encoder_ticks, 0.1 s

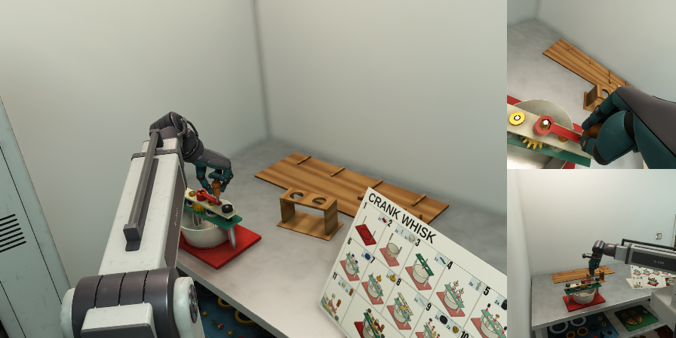R joints -59 97 42 -28 -77 61, 415 471 1050, -6 4 -100, 100 0 -6, 9, tips 14 34 122, 23 54 121, 5 62 122, -8 29 64, -17 31 56. Torso joints 696. Base. Camera -44 -593 1701, 42 78 -47, 84 -53 -11
1376,3147,42,1731,1170,2745,9,14,34,122,23,54,121,5,62,122,-8,29,64,-17,31,56,696,0,0,2048

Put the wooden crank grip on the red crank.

1376,3143,42,1730,1173,2747,0,13,49,116,23,54,121,5,49,117,-8,29,63,-17,31,57,696,0,0,2048
